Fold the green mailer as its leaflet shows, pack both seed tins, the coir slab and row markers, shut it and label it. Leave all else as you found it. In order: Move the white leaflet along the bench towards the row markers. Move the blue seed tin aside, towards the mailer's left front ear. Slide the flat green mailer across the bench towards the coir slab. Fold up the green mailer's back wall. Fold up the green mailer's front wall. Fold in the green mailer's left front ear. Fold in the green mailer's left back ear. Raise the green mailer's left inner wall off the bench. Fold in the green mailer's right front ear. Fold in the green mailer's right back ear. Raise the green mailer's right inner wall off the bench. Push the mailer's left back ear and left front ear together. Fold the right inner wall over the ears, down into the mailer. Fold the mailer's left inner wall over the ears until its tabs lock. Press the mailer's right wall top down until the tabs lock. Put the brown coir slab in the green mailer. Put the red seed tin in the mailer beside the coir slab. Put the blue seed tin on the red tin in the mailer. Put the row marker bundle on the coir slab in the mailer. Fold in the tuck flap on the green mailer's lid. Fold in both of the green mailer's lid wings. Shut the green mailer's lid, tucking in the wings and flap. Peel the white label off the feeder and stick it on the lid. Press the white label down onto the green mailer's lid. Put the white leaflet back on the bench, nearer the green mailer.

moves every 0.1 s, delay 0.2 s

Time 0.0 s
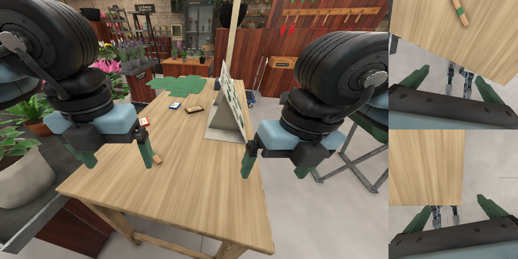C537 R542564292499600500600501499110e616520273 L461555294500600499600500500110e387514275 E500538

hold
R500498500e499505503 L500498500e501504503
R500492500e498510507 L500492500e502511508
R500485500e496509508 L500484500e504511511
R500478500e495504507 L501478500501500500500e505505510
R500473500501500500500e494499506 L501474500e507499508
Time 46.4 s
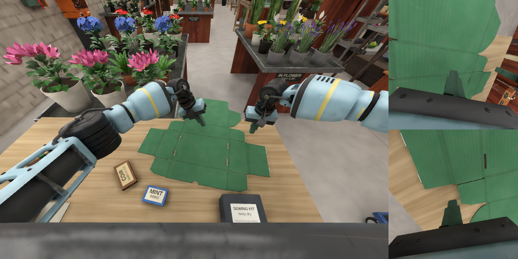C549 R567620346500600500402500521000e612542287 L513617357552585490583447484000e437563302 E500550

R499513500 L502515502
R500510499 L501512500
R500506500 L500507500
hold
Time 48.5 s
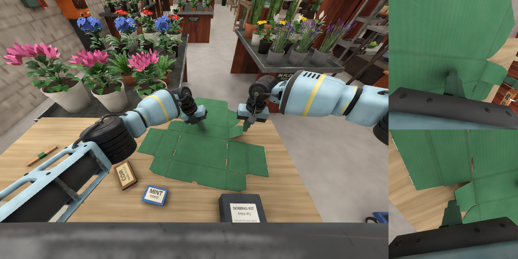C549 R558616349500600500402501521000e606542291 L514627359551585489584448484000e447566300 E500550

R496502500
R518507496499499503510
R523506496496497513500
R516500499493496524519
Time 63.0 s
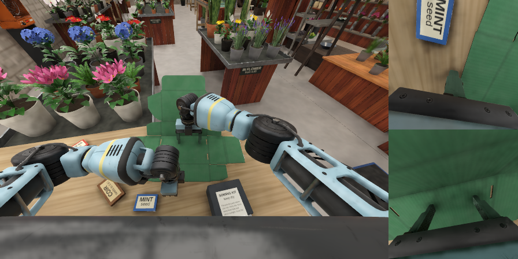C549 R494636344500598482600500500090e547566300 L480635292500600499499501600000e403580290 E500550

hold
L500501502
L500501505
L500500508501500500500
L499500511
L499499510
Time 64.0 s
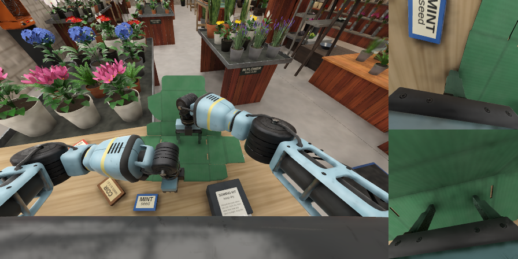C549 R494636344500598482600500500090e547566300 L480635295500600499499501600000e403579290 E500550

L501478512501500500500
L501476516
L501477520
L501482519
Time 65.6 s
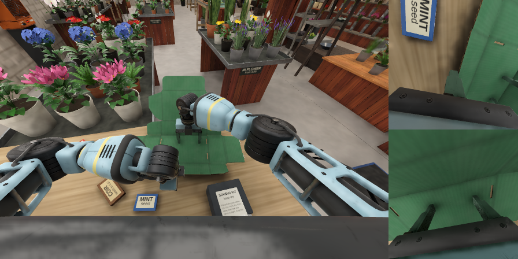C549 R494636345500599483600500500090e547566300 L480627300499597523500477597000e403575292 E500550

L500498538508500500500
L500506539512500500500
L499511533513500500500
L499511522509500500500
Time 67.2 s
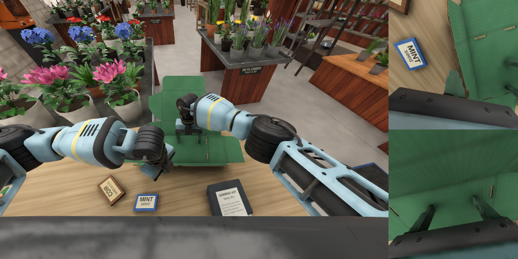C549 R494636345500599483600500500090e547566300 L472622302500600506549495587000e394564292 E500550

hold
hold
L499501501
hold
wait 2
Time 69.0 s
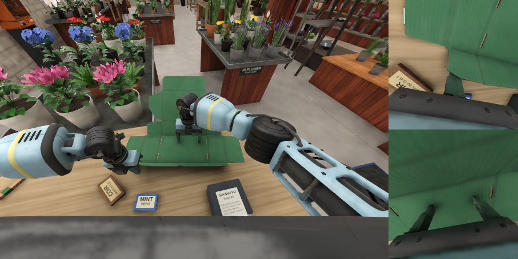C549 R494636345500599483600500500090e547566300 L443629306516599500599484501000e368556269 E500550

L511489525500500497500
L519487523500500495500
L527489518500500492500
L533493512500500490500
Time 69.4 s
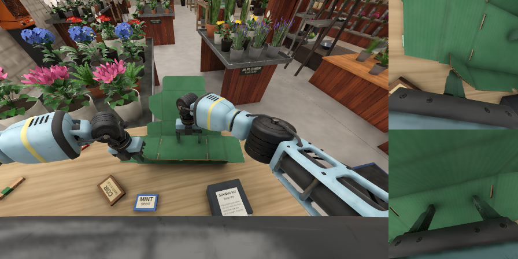C549 R494636345500599483600500500090e547566300 L446624317520598500598480501000e371555274 E500550

L535498505501500491500
L534501500501500492500e511505510
L531503495500500493500
L522505494
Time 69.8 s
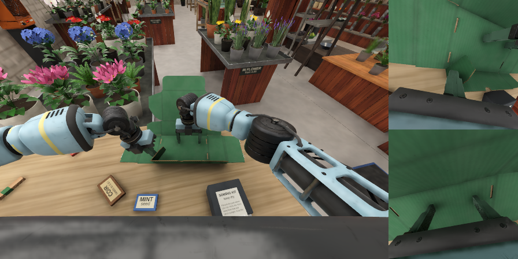C549 R494636345500599483600500500090e547566300 L460622321532595500595468501000e377557280 E500550

L499502498500500501500
L474498506500500506500
L457496515500500509500
L452495523500500510500
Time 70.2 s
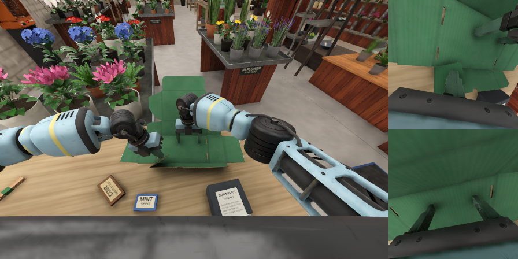C549 R494636345500599483600500500090e546566300 L464623320534594500594466501000e380559282 E500550

L457497536500500508500
L465499547500500506500
L470501552499500505500e516495517
L473502553500500505500
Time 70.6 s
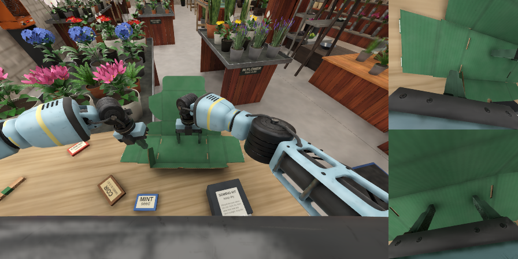C549 R494636345500599483600500500090e547566300 L445621333522598500598478501000e377555280 E500550

L477506551501500504500
L483513546500500503500
L491519537
L497521527501500501500
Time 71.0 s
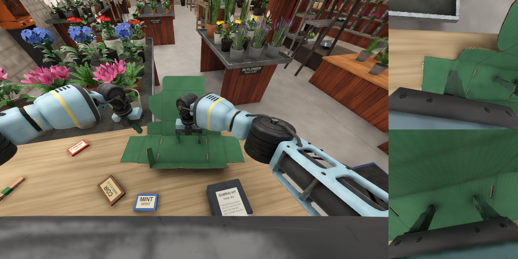C549 R494636345500599483600500500090e547566300 L434623355517599499599483501000e385554288 E500550

L500515515
L501506506
hold
hold
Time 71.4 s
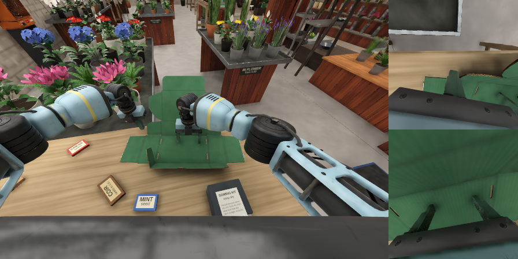C549 R494636345500599483600500500090e546566300 L433629364516599499599484500000e396558294 E500550

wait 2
L504501501500499500500
L508501502
L510502502
L508502501500499500500
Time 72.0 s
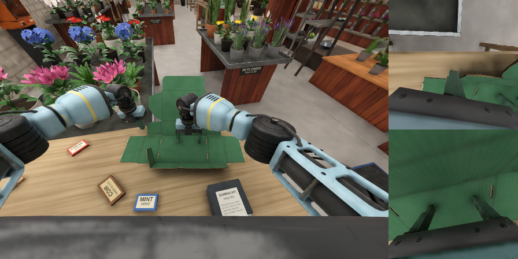C549 R494636345500599483600500500090e547566300 L434629364516599500599484501000e396559295 E500550

L505499498
L503495494
L504491490
L505489487
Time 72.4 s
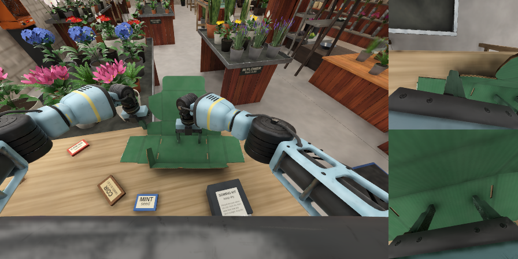C549 R494636345500599483600500500090e547566300 L437629364515599500599485502000e398559295 E500550

L510487484500500498500
L515486483
L525489484500501495500
L535495487500501492500
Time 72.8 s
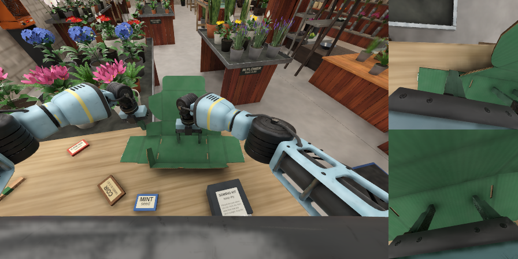C549 R494636345500599483600500500090e547566300 L438624359516599501599484502000e392556292 E500550

L542503491500500490500
L541507495500500490500e508508504
L536508500500500490500e510508505
L533509504500500491500
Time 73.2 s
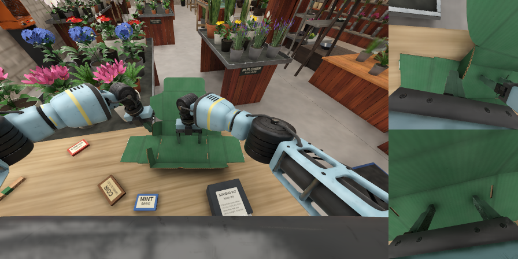C549 R494636345500599483600500499090e546566300 L451621353525597501597475502000e391557292 E500550

L529511506500500494500
L521509507
L497501503500500502500
L472493497500500506500
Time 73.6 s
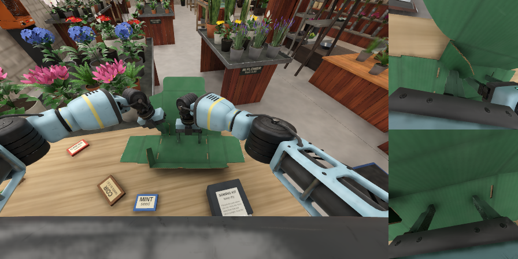C549 R494636344500599483600500499090e547566300 L466625353536593501593464502000e397561294 E500550

L452488491500500509500
L443488487500500511500
L439491482499500512500
L439495479499500512500
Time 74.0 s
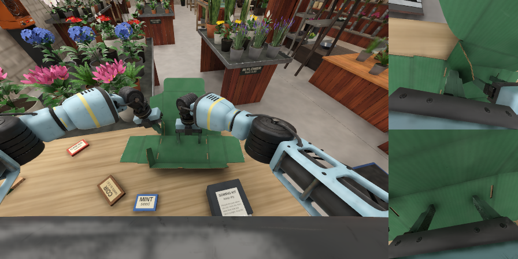C549 R494636344500599483600500499090e547566300 L456622352529596501596471502000e392558292 E500550

L440497477499500512500e470486475
L442498478499500511500
L452505482499500509500
L462514487499500507500
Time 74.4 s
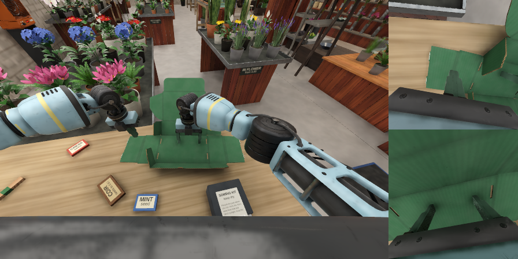C549 R494636345500599483600500499090e547566300 L429619344511599501599489502000e378552282 E500550

L475523493
L486528498
L494520500500500501500
hold
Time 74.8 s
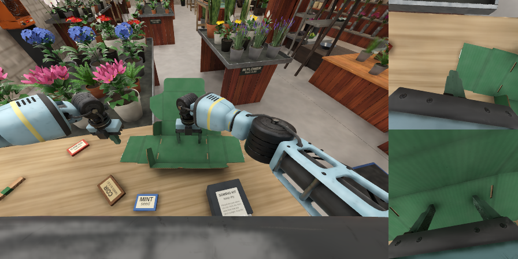C549 R494636345500599483600500499090e547566300 L412625338501600501600499502000e371552274 E500550

hold
hold
L500509501500501505500
L501517501500501510500
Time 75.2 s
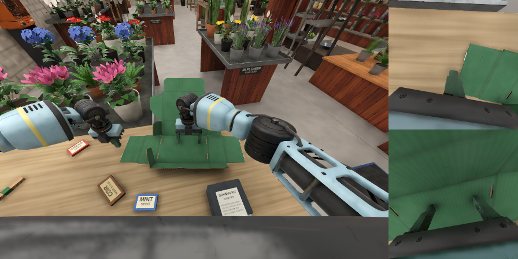C549 R494636345500599483600500499090e547566300 L410630337500600501600500502000e371554274 E500550

L501517501
L500512501500500502500
hold
L500504500
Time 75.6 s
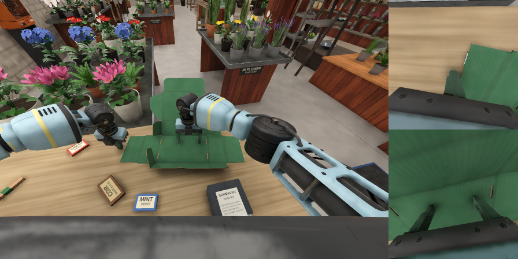C549 R494636344500598483600500499090e546566300 L411635338491600501600509501000e374555277 E500550

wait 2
L503503500
L507502500
L510501500
L510500501
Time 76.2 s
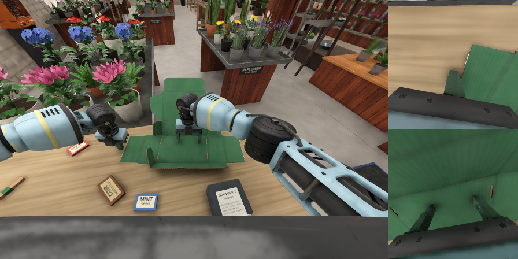C549 R494636345500599483600500499090e547566300 L411636338490600501600510501000e374556277 E500550

L506497501500500500500
L502493500
L502490500
L503488501
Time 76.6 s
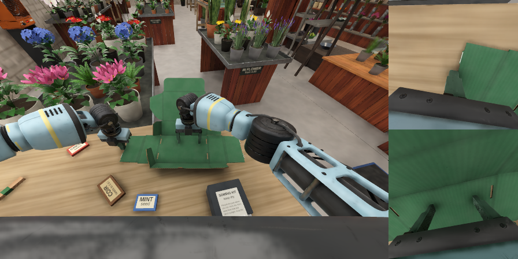C549 R494636345500599483600500499090e547566300 L414635337490599501599510501000e375556278 E500550

L505486501
L508484501500500498500e499490501
L513482501500500493500
L519480501500500489500
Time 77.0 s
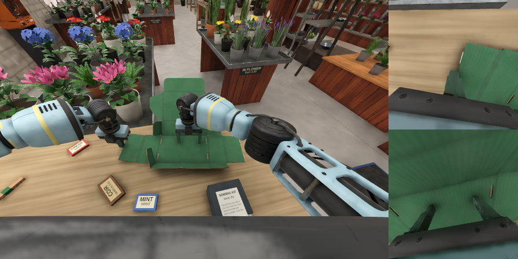C549 R494636345500599483600500500090e547566300 L415629337490599501599510501000e375554278 E500550

L523481501500500492500
L526483501
L528488501500501498500
L524492501
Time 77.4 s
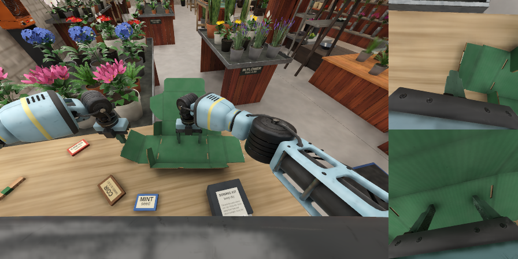C549 R494636345500599483600500500090e547566300 L421620338499600501600501501000e374551278 E500550

L508493501500500498500
L489492501500500496521
L480497499500500489500
L480505496500500482540
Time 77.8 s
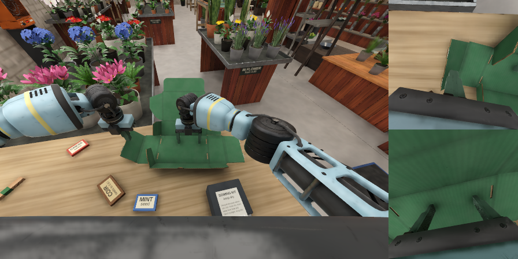C549 R494636344500598483600500500090e546566300 L427615337502600500600498501000e376549280 E500550

L483510496500500478500
L487510497501500479500
L492506499501500488500
L497502500500500496500
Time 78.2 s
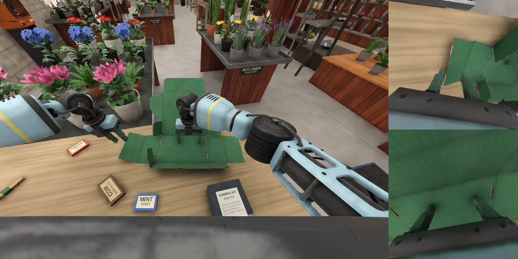C549 R494636345500599483600500500090e547566300 L419617336528596500596472501040e368551270 E500550

hold
hold
L505513500
L510524500
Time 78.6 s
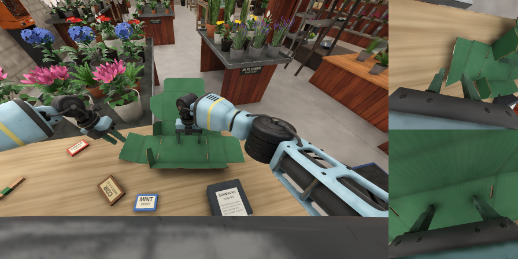C549 R494636344500598483600500500090e547566300 L418618335535594501594465501040e366553266 E500550

L511527500
L510522500500500500495
L510510500
L510496501500500500487e502496504
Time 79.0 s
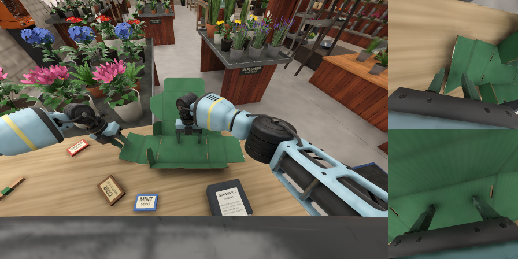C549 R494636344500598483600500500090e547566300 L422627335535594500594465501040e367556268 E500550

L511486501e501491504
L514480501500500500484
L514480501
L513483501
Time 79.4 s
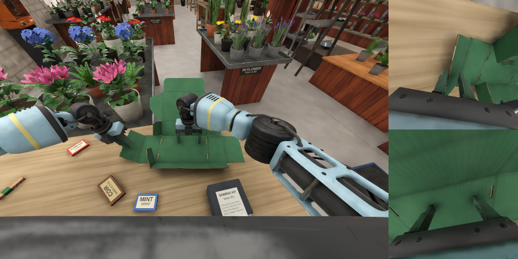C549 R494636345500598483600500500090e547566300 L426625335535594501594465501018e369555270 E500550

L508491500
hold
L500500501
L500500501500500500492
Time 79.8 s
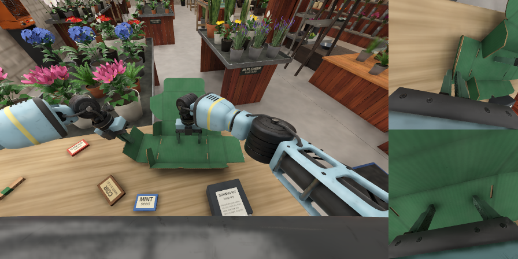C549 R494636345500598483600500500090e547566300 L431619335535594501594465501008e369553272 E500550

hold
hold
hold
hold
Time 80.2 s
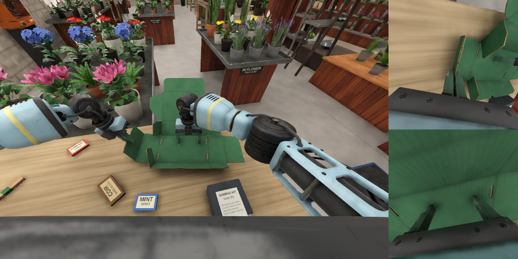C549 R494636345500599483600500500090e547566300 L431618335535594501594465500002e369553272 E500550

hold
L507489501500500507500
L515476501499500513500
L522472501499500514500
L525475501499500514500
L529479501499500514500
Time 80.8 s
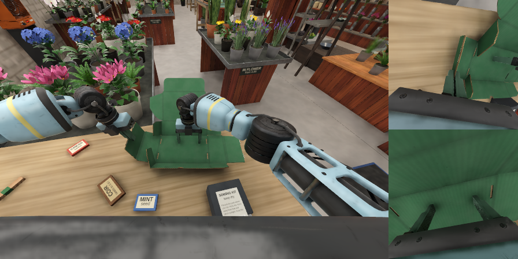C549 R494636345500599483600500500090e547566300 L435612335522598501598478501002e372550276 E500550

L531483501499500513500
L534487501499500513500e536486530
L535492502499499513500
L534496502499499512500
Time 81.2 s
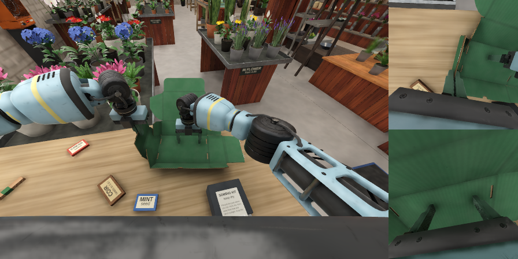C549 R494636345500599483600500500090e547566300 L447603335500600501600500500002e383544287 E500550

L528500502500500509500
L507501501500500499500
L486501502500500488500
L471503502500500481500
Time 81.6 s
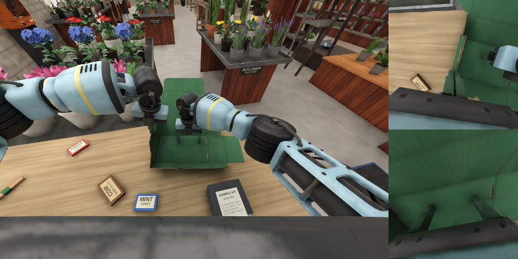C549 R494636345500599483600500500090e546566300 L460601335483599500599517500002e400540298 E500550

L465507501500499478500
L465511501500499477500
L467515501500500478500
L471516501500500482500
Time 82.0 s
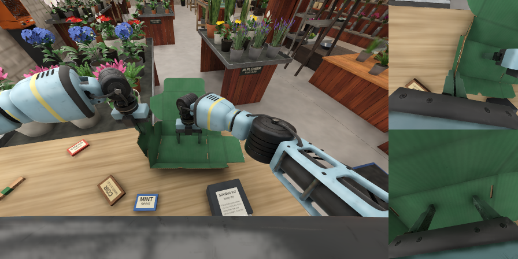C549 R494636345500599483600500500090e547566300 L447602335511599501599489500002e384544288 E500550

L477516501500499488500
L487509501500499494500
L495503501
hold
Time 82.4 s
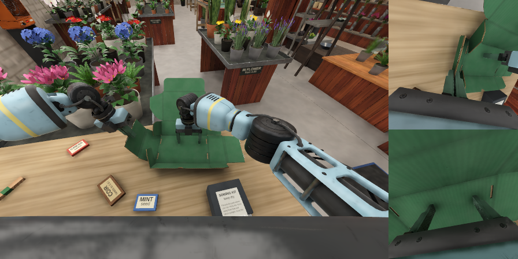C549 R494636344500599483600500500090e547566300 L436609335535594501594465500002e371550274 E500550

hold
R500494498500500500500 L499500501500500501524
R500479499 L498498501500500501530
R500461500 L495486500
R502454498500501501486 L492475500500500501509
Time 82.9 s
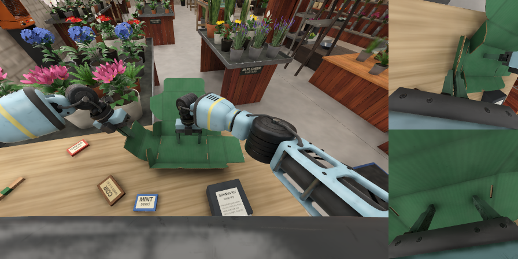C549 R494635344500599483600500500090e548566300 L435609335535594501594465500011e370551273 E500550

R511459493502501502500 L491472504499500509500e504482507
R521469488503500503463 L495477507499499517508
R531483483504500504500 L511487508500500516500
R538494478505500505467 L526497507500500511512
